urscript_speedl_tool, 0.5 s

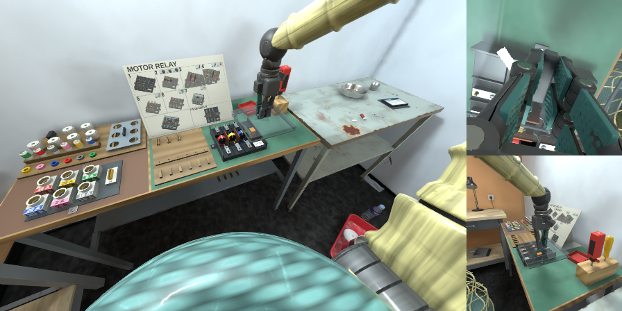R 125 357 566, 1 100 0, 36 0 -93, 14. Camera 482, 0 74 67, 100 0 0

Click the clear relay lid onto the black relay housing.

speedl(in_tool([-0.190, -0.008, 0.024, 0.00, 0.00, 0.00]), a=5)
rq_move(255)
